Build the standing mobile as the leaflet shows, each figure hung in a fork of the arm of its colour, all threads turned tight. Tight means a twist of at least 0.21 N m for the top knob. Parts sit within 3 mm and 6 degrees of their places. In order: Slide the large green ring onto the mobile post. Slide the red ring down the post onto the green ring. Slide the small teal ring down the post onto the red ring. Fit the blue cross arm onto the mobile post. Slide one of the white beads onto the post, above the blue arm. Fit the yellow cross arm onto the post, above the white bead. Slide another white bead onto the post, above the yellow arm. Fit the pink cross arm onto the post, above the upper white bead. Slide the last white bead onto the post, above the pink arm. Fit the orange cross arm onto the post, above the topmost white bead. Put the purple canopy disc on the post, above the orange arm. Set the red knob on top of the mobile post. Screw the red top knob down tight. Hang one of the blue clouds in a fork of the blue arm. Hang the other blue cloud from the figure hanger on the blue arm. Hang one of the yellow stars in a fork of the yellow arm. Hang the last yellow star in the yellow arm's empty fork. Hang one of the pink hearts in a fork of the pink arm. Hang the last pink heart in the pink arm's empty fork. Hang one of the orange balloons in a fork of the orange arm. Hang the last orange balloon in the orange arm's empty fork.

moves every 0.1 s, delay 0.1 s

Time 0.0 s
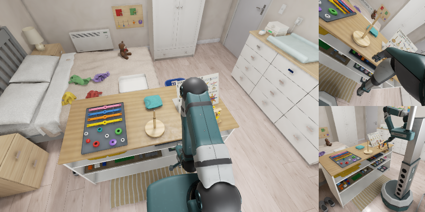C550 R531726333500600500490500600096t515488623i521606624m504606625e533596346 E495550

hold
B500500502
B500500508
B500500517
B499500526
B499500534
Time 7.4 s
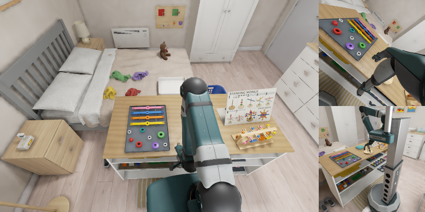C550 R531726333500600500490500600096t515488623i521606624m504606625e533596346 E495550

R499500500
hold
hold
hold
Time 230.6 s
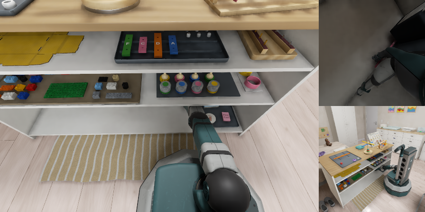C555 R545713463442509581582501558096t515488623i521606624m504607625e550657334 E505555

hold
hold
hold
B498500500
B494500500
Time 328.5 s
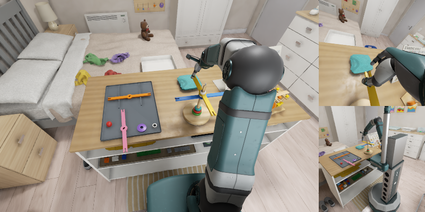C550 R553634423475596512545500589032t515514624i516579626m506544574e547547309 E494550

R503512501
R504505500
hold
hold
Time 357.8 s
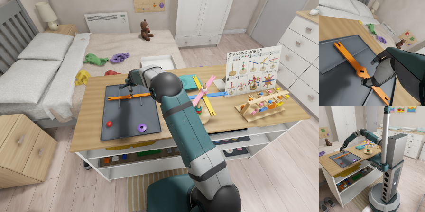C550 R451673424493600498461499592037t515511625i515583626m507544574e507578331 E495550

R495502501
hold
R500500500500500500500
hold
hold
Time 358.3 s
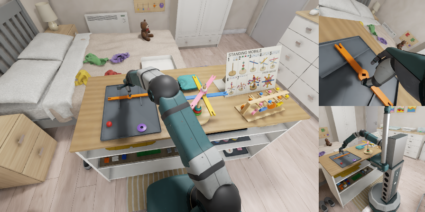C550 R449674425493600499460498592037t515511625i515583626m507544574e505582332 E494550

R501506500
R501514499
R501518499
R501518499
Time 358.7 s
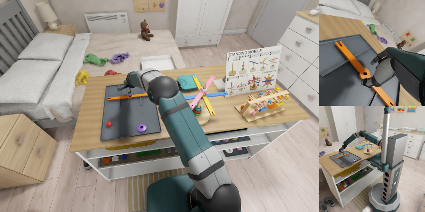C550 R449678425493600499460498592037t515511625i515583626m507544574e505583332 E494550

R501515500
R501512500
R500506500
R500502500
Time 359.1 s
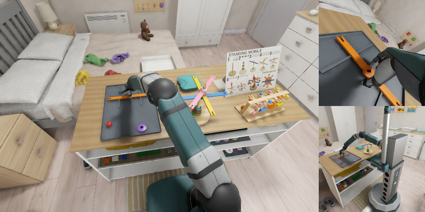C550 R449684424493600499460498592037t515511625i515583626m507544574e504586334 E494550

hold
Rt500506500i500496500
hold
Ri500496500
Rt500504500i500495500
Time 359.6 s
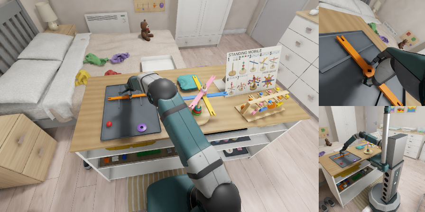C550 R449684425493600499460498592031t515515625i515579626m507544574e504587334 E495550

Rt500504500i500495500
Rt500504500i500494500
Rt500504500i500494500
Rt500504500i500494500
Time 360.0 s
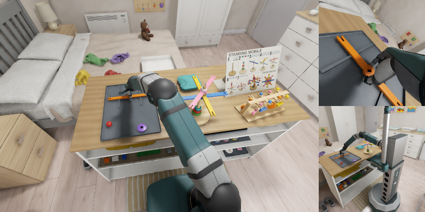C550 R449684425493600499460498592024t515520625i515574626m507544574e504587334 E494550

Rt500501499i500498499
Rt500505499i500495499m500500499
Rt500509498i501491498m500500497
hold
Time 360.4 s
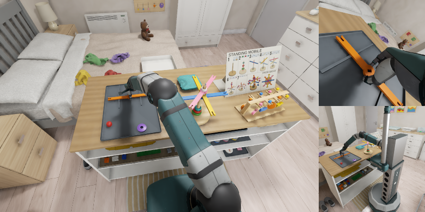C550 R449684425493600499460498592022t515520624i515572625m507544574e504587334 E494550

Rm500500497
Rm500500497
Rt501508499m500500497
Rm500500497
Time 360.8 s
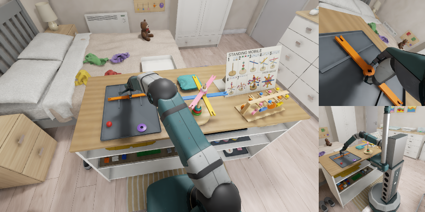C550 R449684425493600499460498592022t515521624i515571625m507544570e504587334 E495550

hold
R500493500t501507499m500500497
R501481500i501493499m500500497
R504473500500502501500
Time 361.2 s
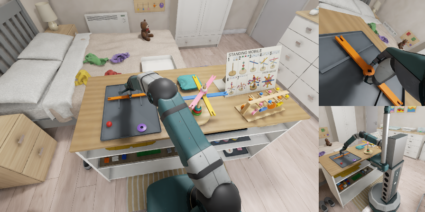C550 R449682425493600499460498592022t515521624i515571625m507544566e504586333 E495550

R510471499499504502500m500501498
R520471498499506502500t501506499
R532467497499507502500m500501500
R541465496500507501500i500494499
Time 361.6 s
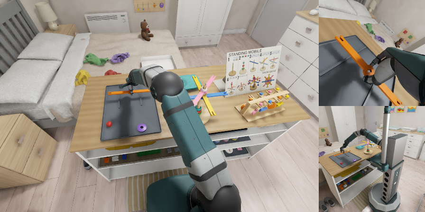C550 R454670424490600499466498594022t515521624i515571626m507545564e507578330 E495550

R545463495500507501500
R546463495499507500500
R547462496499507500500
R547462496499507500500
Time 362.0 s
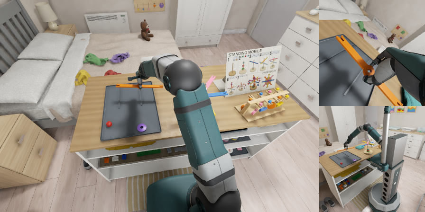C550 R472655422489599500476498597022t516521624i515571625m507545564e517564324 E495550

R547463496500508500500
R548463496499508500500
R548463496499508500500
R548464494499508500500
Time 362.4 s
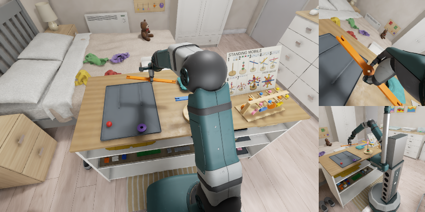C550 R491640420488599500487498599022t516521624i515571625m507545564e526553316 E495550

R549465493500508500500
R550467491500508500500
R551469489500509500500
R551471487500509500500
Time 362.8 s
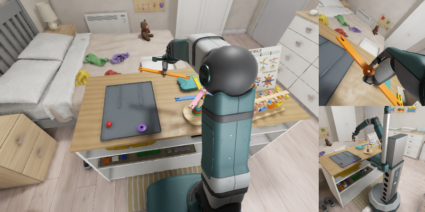C550 R510626417488599502499498600022t516521624i515571625m507545564e534546306 E495550

R552474484499509500500
R553478480499510500500
R553482477500511500500
R552488472500511500500
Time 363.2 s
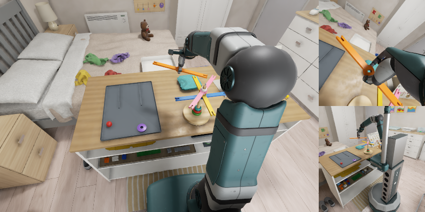C550 R531616410488599504513498599022t516521624i515571625m507545564e540540295 E495550

R551494468500511500500t499506499m500499501
R549501465499511501500
R545507463499511501500
R537510467500510500500
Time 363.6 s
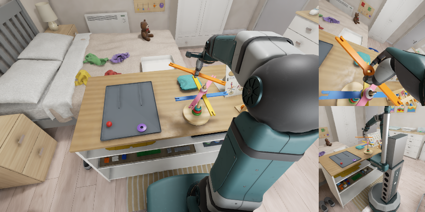C550 R550614397487599506528498596022t515521624i515571625m507544565e543536283 E495550

R528510474500507500500
R518506484500504500500
R509503493499502500500
hold
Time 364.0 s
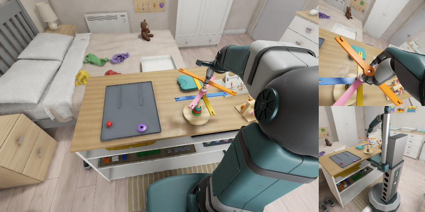C550 R560617388487599507537498593022t514521624i515571625m507544565e543535275 E495550

hold
hold
hold
R500505500t501506499i501494499
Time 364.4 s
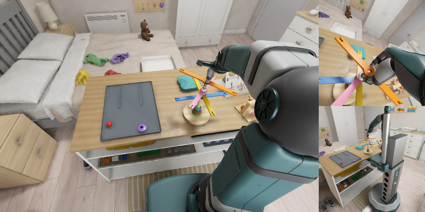C550 R560617387487599507537499593022t514521624i515571626m507544565e543535274 E494550

R499510500t501505499
R499513500i501495499m500500501
R500513500
R500511500t501505500
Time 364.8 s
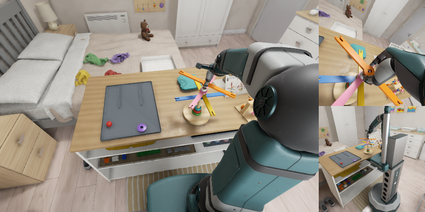C550 R560621387487599507537499593022t515520624i515571625m507544566e544535276 E494550

R500509500m500500501
R500508500
R500508500t501505499
R500508500
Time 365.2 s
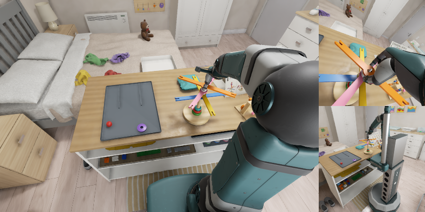C550 R560625387487599507537498593022t515520625i515571625m507544567e544535278 E495550

R500508500t500503499i500497499m500500501
Rt500501500i500499500m500500501
Rt500499500i500501500m500500499
Rt500497500i500503500m500500499
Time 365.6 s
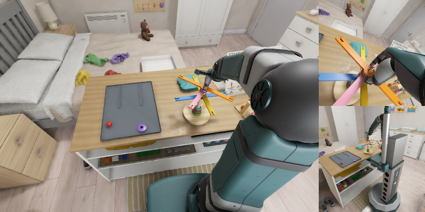C550 R560628387487599507537499593023t515520624i515572625m507544568e544536279 E495550

Rt500495500i500505500
Rt500493500i500508500m500500503
Rt500496500i500505500m500500505
R500500500m499500506
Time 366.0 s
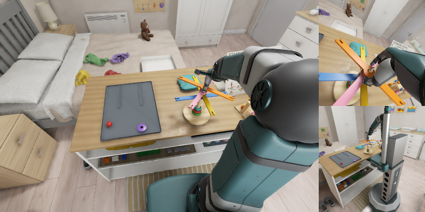C550 R560628387487599507537499593032t515514624i515578625m507544568e544536279 E494550

hold
Rm500500503
hold
hold
R503489498
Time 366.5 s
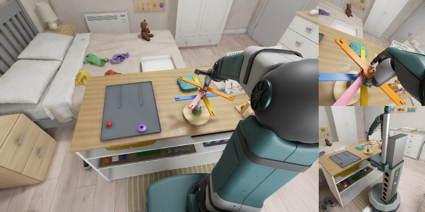C550 R560628387487599507537499593033t515513624i515579625m506544574e544536279 E494550

R504478497500500499500
R499474496500497498500
R489479495500493497500t500495500i500506500
R478487496500488495500t500492500i500508500
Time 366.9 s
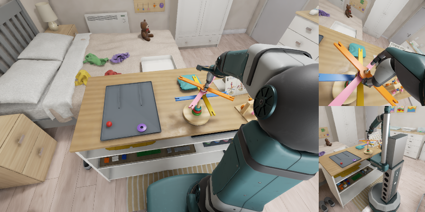C550 R561621387489599507536498593033t515513624i515579625m507544574e544535275 E495550

R469494496500485493500
R464501495500482493500
R462506494500482493500
R460511493500482493500
